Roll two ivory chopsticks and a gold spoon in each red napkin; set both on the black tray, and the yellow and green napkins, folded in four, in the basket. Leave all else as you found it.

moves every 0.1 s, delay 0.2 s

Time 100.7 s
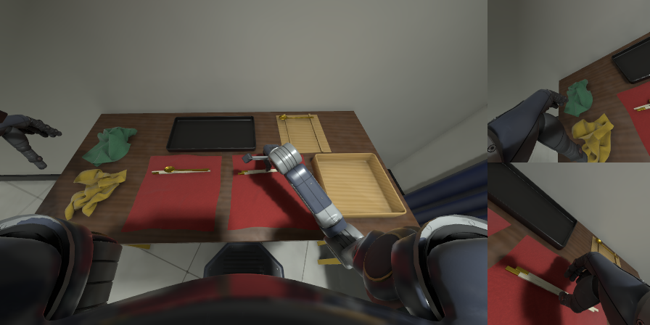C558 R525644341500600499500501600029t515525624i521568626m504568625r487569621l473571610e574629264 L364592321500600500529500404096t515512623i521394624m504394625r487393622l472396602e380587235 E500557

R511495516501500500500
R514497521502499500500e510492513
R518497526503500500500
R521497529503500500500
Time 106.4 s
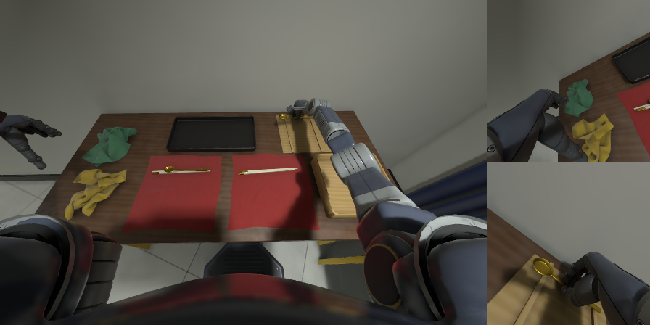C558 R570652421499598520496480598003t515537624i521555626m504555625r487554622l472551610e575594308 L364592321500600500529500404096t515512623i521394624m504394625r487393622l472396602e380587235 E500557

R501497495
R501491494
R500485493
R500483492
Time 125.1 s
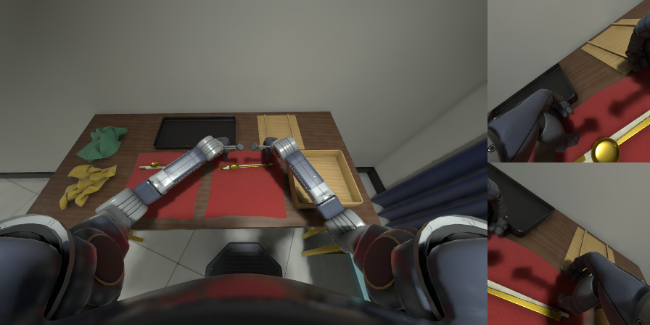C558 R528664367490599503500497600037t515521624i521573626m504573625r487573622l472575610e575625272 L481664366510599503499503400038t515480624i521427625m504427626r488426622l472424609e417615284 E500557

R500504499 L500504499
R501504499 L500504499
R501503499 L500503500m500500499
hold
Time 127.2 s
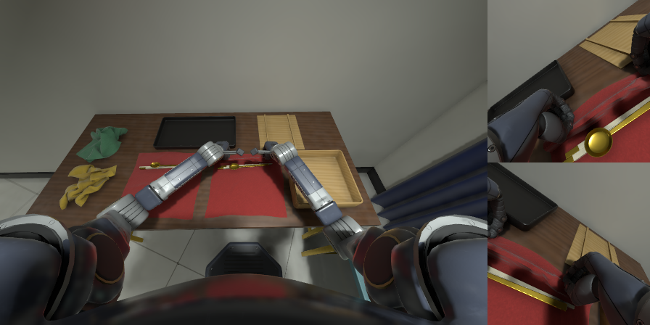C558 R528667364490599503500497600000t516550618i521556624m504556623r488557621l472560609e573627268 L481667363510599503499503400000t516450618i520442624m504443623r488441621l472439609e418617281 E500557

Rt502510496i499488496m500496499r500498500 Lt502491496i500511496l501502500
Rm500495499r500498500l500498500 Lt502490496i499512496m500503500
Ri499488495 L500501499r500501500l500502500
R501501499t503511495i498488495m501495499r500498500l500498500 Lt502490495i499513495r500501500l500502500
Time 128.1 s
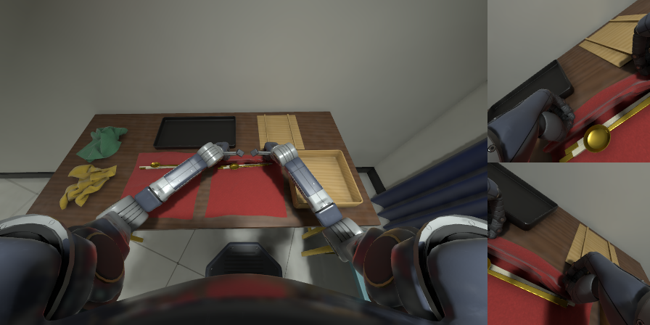C558 R528667363490599503500497600000t515551619i521555625m504553623r488552621l472554609e573628267 L481667363510599503499503400000t516451620i522443625m504447623r488447621l472446609e418618280 E500557

Rt500494504i499494500m500497501 Lt500497501i500506500m500503501
Rt500499502i499492498m500496500 Lt500496500i500506499m500504501l500501500
Rt500502501m500495500 Lt500496499i500507498m500502500
Rt501504499m500499500 Lt501485494i499511496m500504498
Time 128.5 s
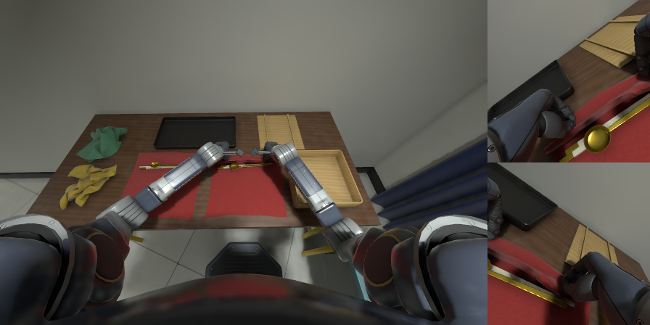C558 R528666363490599504500496600000t515545624i522554627m504552625r488547622l472550609e573628268 L481666363510599504499504400000t515457625i521446626m504450625r488452621l472450609e418618280 E500557

Rt502513495i499489496m500498499 Lt502474490i498516494m500506497
Rt503525489i498483493m501493497 Lt503468485i497519492m501508496
Rt504530486i497480491m501491496
Lt504471486m501508497
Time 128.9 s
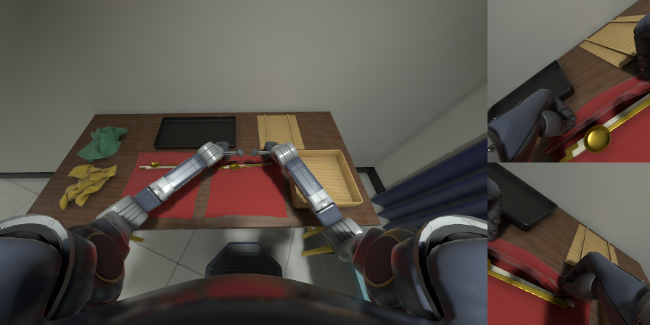C558 R528666363490599503500497600000t514544625i522551626m504550625r488547621l472549609e573628268 L481666363510599503499503400000t515455625i523448626m504452625r488453621l472451609e418618280 E500557

Li496519492
hold
hold
Lt504471486
hold
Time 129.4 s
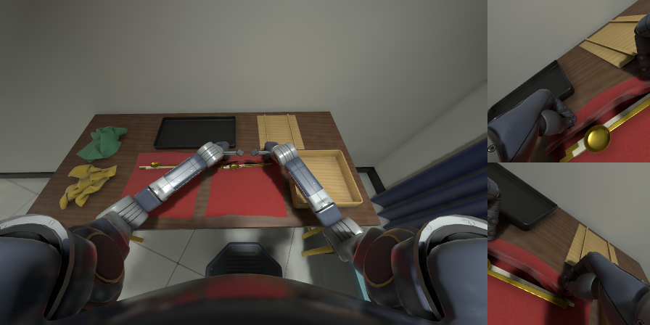C558 R528666363490599503500497600000t514547624i522550626m505549625r488547621l472549609e573628268 L481666363510599503499503400000t514452624i523450626m504453625r488453621l472451609e418618280 E500557

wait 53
Rt504526488i497482492m500493496r500501500 Lt504473487i496517492
R500502499t503515493i498489495m500496498r500503500l500502500 L500503499t503483493i496512495m500503498r500499500l500498500
R500502500t502497499i500504500m499506500r500508500l500508500 Lt501504499i498499499m500492501r500492500l500490501
Rt501494500i500502499m500504500r500506500l501506500 L500502500t501505500i500501499m500495501r500496500l500495500
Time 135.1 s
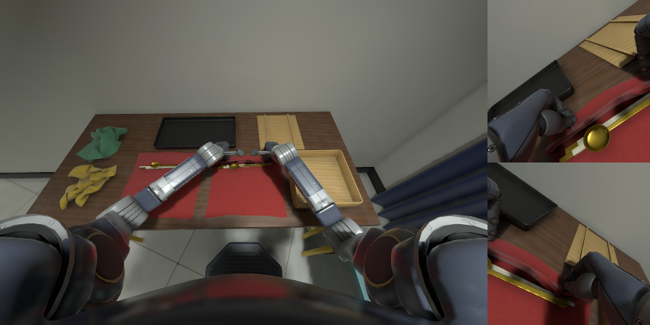C558 R528666363490599503500497600000t514547624i521551626m504549625r488547621l472549609e573628268 L481666363510599503499503400000t514452624i522448626m504453625r488453621l472451609e418618280 E500557

R500502501t500487501i499509500m500511501r500509500l502507500 Lt501515500i501491500m500486502r500492500l500491500
Rt500493501i499504500m500508502r500504500l500504500 L500502501t501510501i500497499m500491502r500497500l500498499
R500501501t500487501i498510500m500514502r500508500l500507500 L500502501t501517500i500489499m500485501r500491500l500493500
R500501501i499506499m500510502r500504500l499505500 L499502502i500492499r500495500
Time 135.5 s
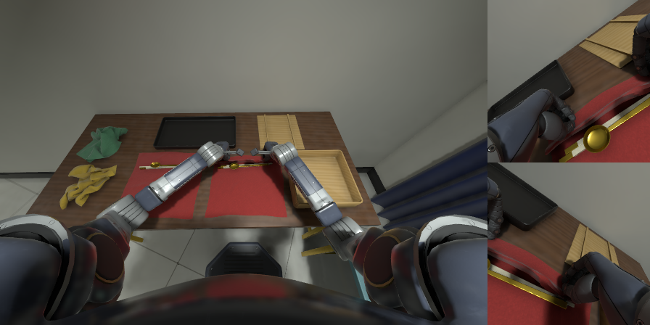C558 R528667364490599503500497600000t515541623i522557625m504555624r488557621l473557609e573628268 L481667363510599503499503400000t515459623i521444626m504446624r488445621l472442609e418618281 E500557

R500502502t501485500i499508499m500514501r500506500l500507500 Lt500517500i500492500m500484501r500492500l500492500
R500502502t501487500i500503500m500511501r500504500l500505500 L500501501t500517500m500485501r500493500l501493500
R500501502t501486501i501503501m500512501r500505500l500505500 L500501502t500515501m500487502
R500501502t500486501i501503501m499511501r500505500l500505500 L500502502t500511500i500497500m500491501r500495500l500495500
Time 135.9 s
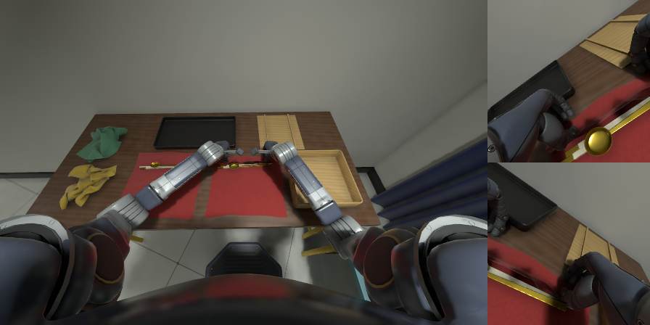C558 R528667364490599503500497600016t515533623i520564625m504563624r488562621l472564609e573627269 L481667364510599503499503400019t516470623i521435625m504436624r488438621l472436609e418617281 E500557

R500502502t500488501m499507501l500504500 L500502501t500507501m500495501l500497500
R500502502t499490501i500504500m500505501r500504500l500505500 L500502501t500503501i500499500m500495501r500499500l500499500e499497504
R500502501t499496500i500498499m500504500r500501500l500501500 L500502502t500492501i500504500m500501501r500502500l500502500
R500502501t499502500i500496499m500502500r500497500l500497500 L500502502t500483499i499507499m500505500
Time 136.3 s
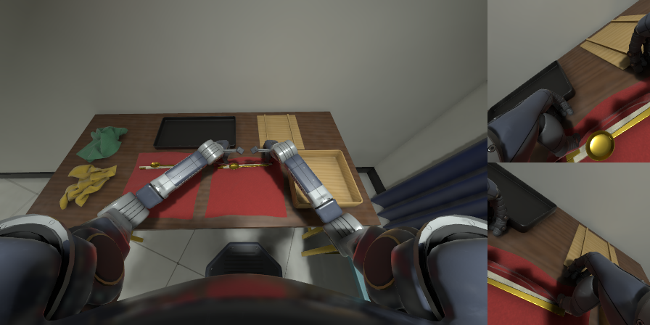C558 R528667366490599503500497600039t516519624i521569626m504576625r488569621l472571609e574627270 L481667365510599503500503400041t516483623i521431625m504424625r488431621l473429609e418617282 E500557

R500502502i500504500m500496500r500503500l500503500e503498504 L500503502t501479497i499508498m500506499
R500502503t500505500i500501500m500499500r500499500l500499500e503497504 L500503502t499503501i500492501m500503500r500494500l500494500
Rt500511499i500497500m500498500e501499502
Rt501516497i499491498m500498499 Lt499511502
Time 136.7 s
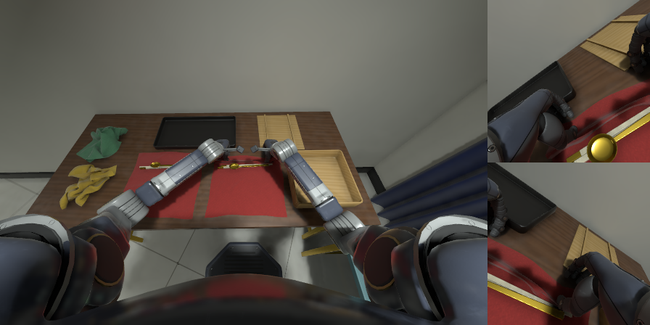C558 R528666367490599503500497600040t516518624i521570625m504577625r488570621l472573609e574626272 L481667367510599503499503400020t516467622i520438624m504427624r488433621l472431609e418616284 E500557

Ri499492499m500497500r500498500l500498500 Lt499510501
Rt499493502i500508501m500497501r500505500l500505500 Lt499510501m499499501
Rm500497501 Lt499510501
Rt499490502
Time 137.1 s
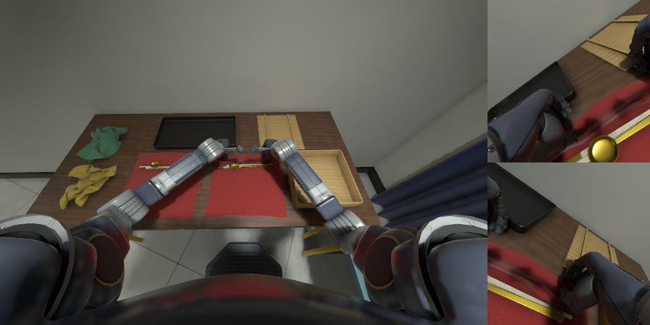C558 R528667367490599503500497600021t516533622i520562624m504575625r488568621l472570609e574626272 L481666367510599503500503400033t515475624i521428626m504428625r488427621l472425609e418615284 E500557

Rt499494500m500498500 Lt500507501
Rt499494500
Rt500495501 Lm500499500
Rt500496501
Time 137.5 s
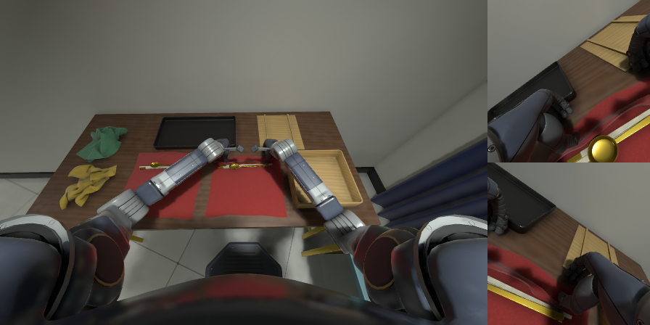C558 R528666367490599503500497600035t515523624i521573625m504573625r488573621l472575609e574626272 L481666367510599503499503400038t515480624i521427626m503428626r488427621l472425609e418615284 E500557

R499502498500500500500t500496501 Lt500504501
R499503498501500500500 L500504498501500500500m501499500
R499503498502500500500t500495501m500501500 L500504498502500500500
R500504498503500500500 L500505497503500500500
R500504499503500500500 L500505498503500500500t500503501
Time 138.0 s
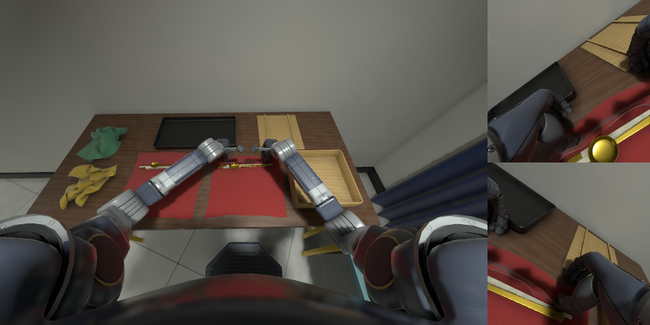C558 R528666367490599504500496600036t515522624i521573625m504572625r488573621l472575609e574626272 L481666367510599504499504400038t515481625i521427626m504427625r488427621l472425609e418615284 E500557

hold
Lm500501500
hold
Rt500495500
Lt501503500
R500505499498500500500 L499506499498500501500
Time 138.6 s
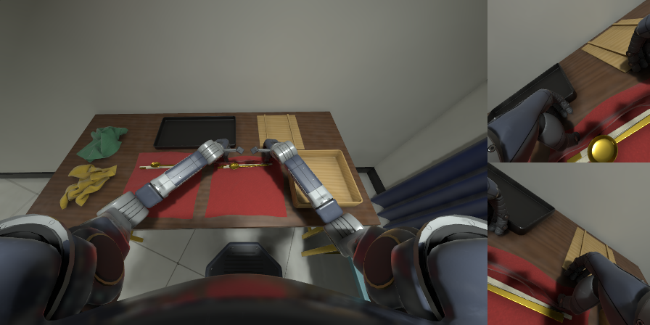C558 R528666368490599507500493600037t515521624i521573625m504573625r488573621l472575609e574627271 L481666367510599507499507400038t515480625i521427626m504427625r488427621l472425609e418616283 E500557

R500505499495500500500t500495501 L499506499496500501500t501502500
R500505500494500500500 L500506500495499500500
R499504499494500500500 L500505499495500500500
L500505498496500500500
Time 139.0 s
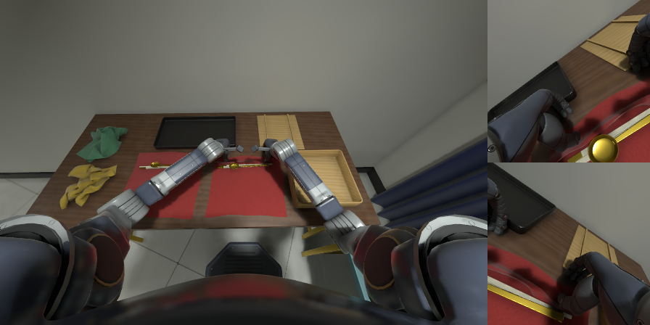C558 R528666368490599503500498600038t515520624i521573625m504573625r488573621l472575609e574626272 L480666367510600502499502400038t516480625i521427626m504427625r488427621l472425609e418615284 E500557

Rt499500500 Lm499499501
Rt500503500 Lt500498500
Rt500504499r500501501
Rm500500501 L500504498
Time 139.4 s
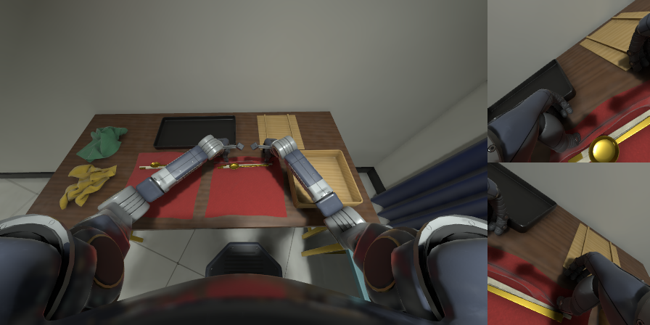C558 R528666367490599499501501600042t515517625i521573625m504573625r488573621l472575609e575625275 L481666367510600499500499400039t516482625i521427626m504427624r488427621l472425609e418614286 E500557

hold
R500504499497500500500 L500504498497500500500
R500504499495500500500m500500502r500500499 L500504498495500500500m500499502
R500504499494500500500 L500505499494500500500
R500505499493500500500 L500505499493500500500m500499502
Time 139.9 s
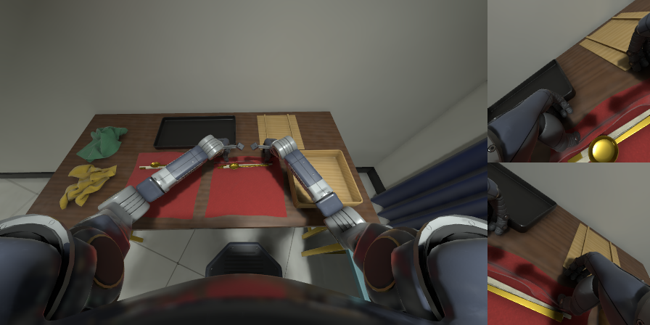C558 R528666368490599499501501600038t515520624i521573625m504573625r488573622l472575609e575624275 L481666367510600498499498400038t516480625i521427626m504427624r488427621l472425609e419614287 E500557

R499505499494500501500r499501500 L500505498494500500500
Rr499502501
Rm500501501 L500506497m500498502
R500506497498500500500r500503501
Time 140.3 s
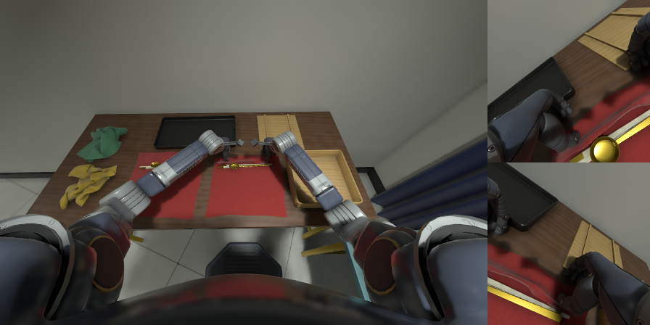C558 R528666368490599492500508600038t515520624i521573625m504573625r488572621l472575609e575622279 L481666368509599492499492400037t516480625i521427626m504428625r488427621l472425609e419612290 E500557

hold
Rm500501501
R500506497500500501500r500503500 L500506496500499500500
R500506497504500501500 L500506496504499499500m500497503
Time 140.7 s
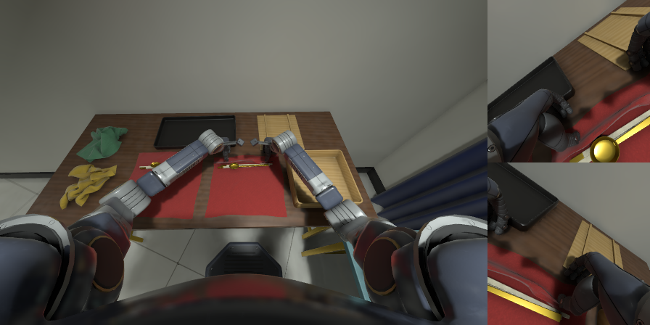C558 R528666368490599492500508600038t515520624i521573625m504573625r487573621l472575609e575622279 L481666368509599492499492400037t516480625i521427626m504428625r488427621l472425609e419612290 E500557

R500505496506500500500 L499506496506500499500e496507488
R499504496507500500500r500503501 L500505496507500500500e496506488
R499504498505500501500r500500501 L500504496505500500500m500496502
Rr500498500
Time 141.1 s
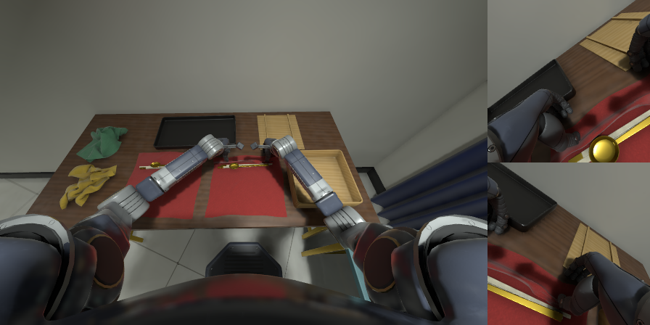C558 R528666367490600500500500600038t515520624i521573625m504573625r487575621l472575609e575624275 L481666368510600500499500400037t516480625i521427626m504428626r488427621l472425609e418614287 E500557

R500503499 Lt499500500m500496501
Rt500500501
Rt500501501i500499500m500500501r500498500l500499500 Lt499499500i500501500m500498501r500501500l500501500
Rt500502500i500498500m500498500r500493500l500493500 L500504500m500498501
R499503500t501507499i500495499m500496499r500492500 Lt499498500i500503500m500501500
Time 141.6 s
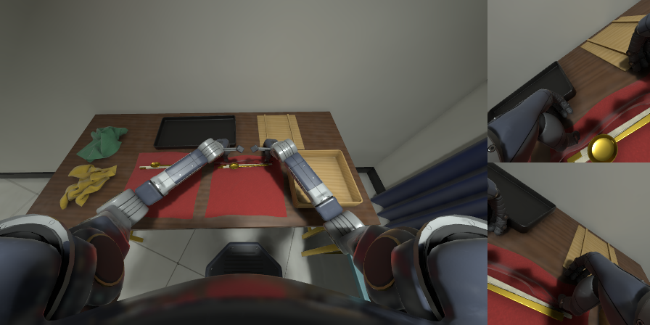C558 R528666367490599504500496600038t515520624i521573625m504573626r487574622l472575609e574626272 L481666367510599504499504400037t516479625i521427626m504427626r488427621l472425609e418615284 E500557

R499503501t501511498i500494499m500495499l500494500 L500504501t500496499i500503499m500502499r500507500l500507500
R500503502i500495499m500496499 L500504501500500500500t500491498i500505499m500504498r500508500
R500503501501500500500t500506499i500496500m500496500r500498500l500497500 L500504501t500489498i500505499m500504499l500506500
R500502500t500504499i500497500m500497500r500497500 L500503501
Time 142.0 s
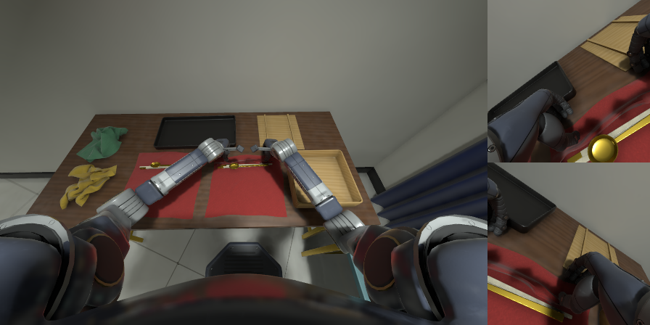C558 R528667368490599503500497600028t516526624i521568625m504570625r487566622l472568609e574626273 L481666367510599503499503400034t515478624i521430625m504428626r488429621l472427609e418615285 E500557

R500502500i500497500m500497500r500497500l501497500 L500503501t500495499m500502500r500501500l500502500
R500502501t500503500m500497500r500497500 Lt500497500i500502500m500502500r500502500l500502500
Ri500498500l500498500 L500502500501500500500
R500501500500500500500t500502500i500498500m500497500r500498500l500498500 L500502501m500502501r500502500l500502500
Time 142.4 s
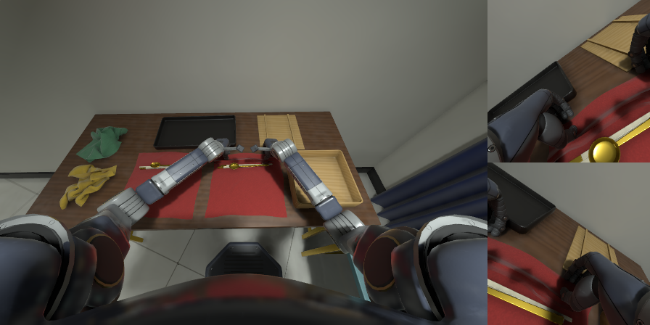C558 R528667368490599505500495600017t516533622i521563625m504566624r487563622l472565609e574626272 L481667368510599504499504400019t516468622i521435624m504433624r488435621l472433609e418615285 E500557

R500501501t500503499i500497499r500498500l500497500 Lt500498500i500502500m500502501r500502500l500502500
Rm500497500r500498500 L500502501r500502500l500502500
R500501501t500502500i500498500r500498500l500498500 L500502501t500498500i500502500m500502500r500502500l500502500
R500501501501500500500 L500502501t500497499i500503499r500502500l500502500
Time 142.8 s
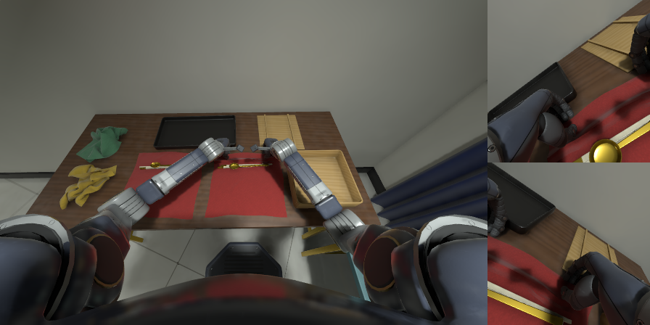C558 R528667369490599505500495600011t516536622i521560624m504563624r487560622l472562609e574625273 L481667369510599505499505400014t516465623i521437625m504436624r488438621l472436609e418615285 E500557

Rt500501500i500499500m500499500r500499500l500499500 Lt500497499m500501500r500502500l500502500
R500501500500500500500t500502500i500498500m500499501r500499500l500498500
Li500501500
Rm500499501r500499500 Lm500500501
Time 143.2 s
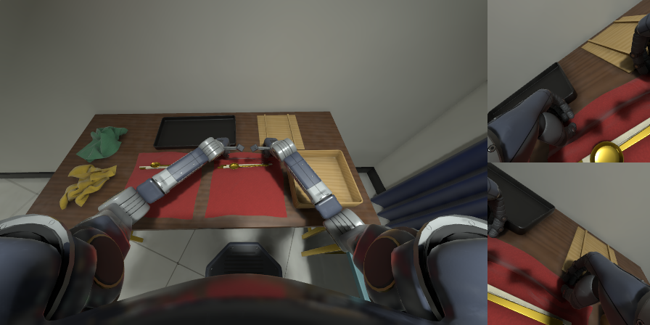C558 R528667370490599506500494600007t516538622i521559624m504560624r488558621l472560609e574625273 L481667370510599505499505400008t516462622i521440624m504438624r488440621l472438609e418615285 E500557

Rt499492502i500505501m500503501r500503500l500503500
Rm500504501r500506500l500506500 Lt500499500m500500501r500501500l501501500
R500498498m500505502 L500499498
R500495498t499494502 L500495498i500501500l500501500
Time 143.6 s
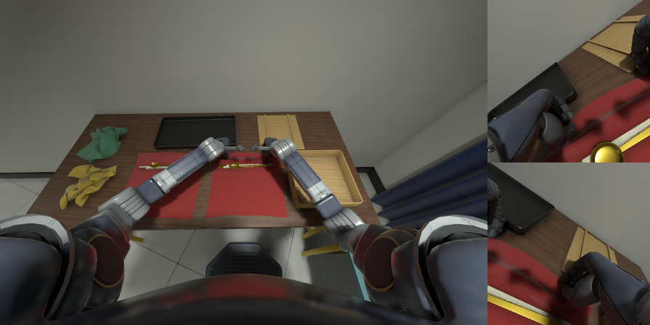C558 R528667370490599506500494600006t516538622i521558624m504559624r488557621l472559609e574625273 L481667370510599505499505400006t516461621i521441624m504439624r488441621l472439609e418615285 E500557

R500491499t499496502m500501501e504497504 L500491499t500499500m500501500
R500488499t500497500i500502500m500501499r500502500l500502500 L500488499r500501500
R500490497m500500499 L500490498t500501501r500500501
R500494497t500500499 L500494497t499506502i500497501m500498501r500496500l500496500
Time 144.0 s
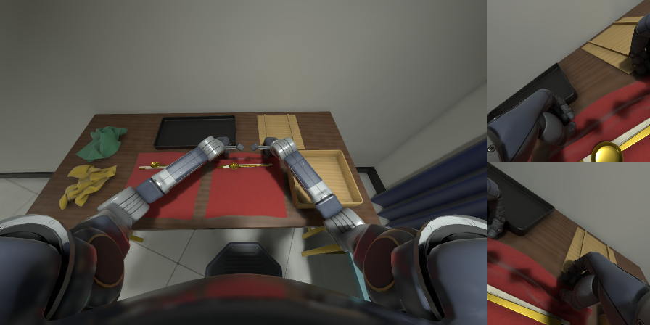C558 R528665369490599505500495600018t515530625i521562625m504564626r488563621l472564609e575625273 L481665369510599504499505400005t516460621i521442624m504439624r488442621l472440609e418614285 E500557

R500497496499500500500t500496500i500504500m500504500r500505500l500505500 L499497496t499513503i500491502m500493501r500490500l500492500
R500498495t500498500i500502500m500503500r500503500l500503500 L500499495t499508502i500495501m500497501r500494500l500494500
R500498494t500493500i500507500m500507500r500507500l500507500 L500499494499500500500t500512501i500490501m500491501r500490500l501490500
R500499493499500500500t500498500i500502500m500502500r500502500l500502500 L500498494t500502500i500498500m500499500r500499500l500498500
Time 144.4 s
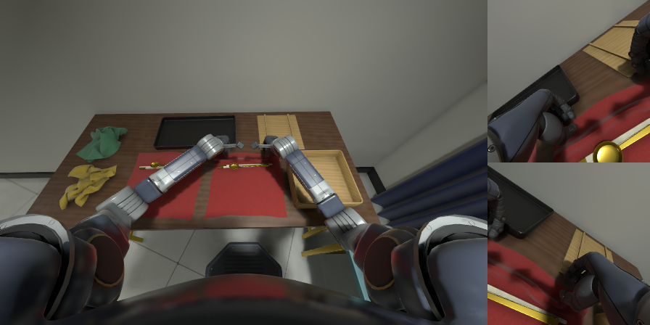C558 R528662368490599505500495600022t515529624i521565625m504565625r487566621l472567609e575625273 L480662368510599504499505400014t515466624i521438625m504437625r488438621l472436609e417614285 E500557

R500499494t500494500i500506500m500506500r500506500l500506500 L500498494499500500500t500508500i500492500m500493500r500493500l500492500
Lt500506500r500494500
R500500498i500504500 L500500497m500495500
hold
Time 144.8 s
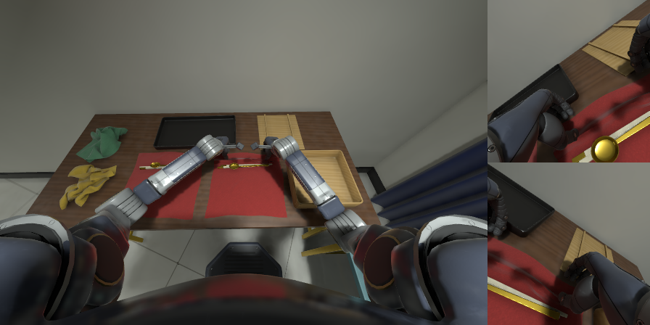C558 R528662366490599503500497600032t515523624i521570625m504570625r487571622l472573609e575625272 L481662366510599503500503400029t515475624i521431625m504431626r488431622l472429610e417615284 E500557

hold
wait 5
L499500499
hold
hold
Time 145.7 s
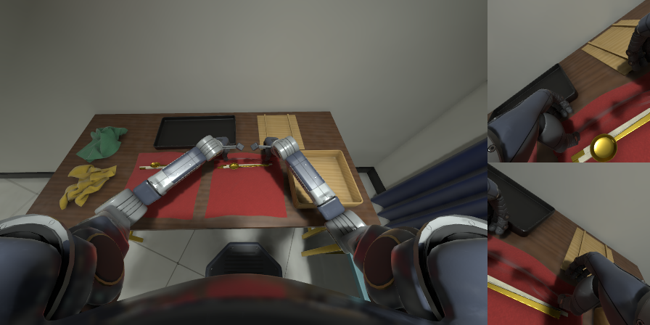C558 R528662366490599503500497600039t515520624i521574625m504574625r487575622l472576609e575625272 L481662366510599503499503400039t515480624i521426625m504426626r488425622l472424610e417615284 E500557

R500500497t500501500i500499500m500499500r500498500l500499500 L500500497t500499500i500502500m500501500r500502500l500501500
R500502496t501504500r500497500l500497500 L500502495t500497500i500503500m500503500r500503500l500503500
R500503495t501508499i500496500m500499500 L501503494t500495499m500502499r500503500
R500504496499500500500t500501500i500499500 L501504495t500499500i500501500m500501500
